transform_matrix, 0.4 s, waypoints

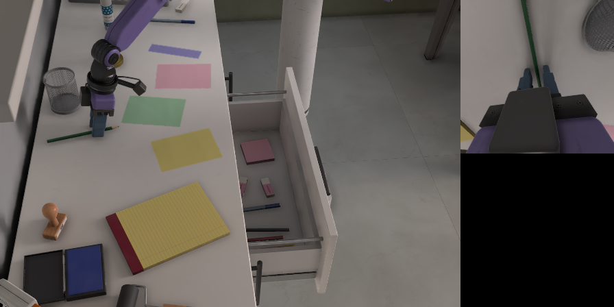R 670 -261 239, 17 -17 -97, -71 -71 0, 25. Camera 1473 507 1238, -62 -31 -72, -45 89 0
matrix: 0.686 -0.708 0.168 0.670 -0.688 -0.706 -0.168 -0.261 0.238 0.000 -0.971 0.239; gripper: 0.025

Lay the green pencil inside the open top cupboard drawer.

matrix: 0.685 -0.708 0.171 0.670 -0.687 -0.706 -0.169 -0.261 0.240 -0.002 -0.971 0.239; gripper: 0.000
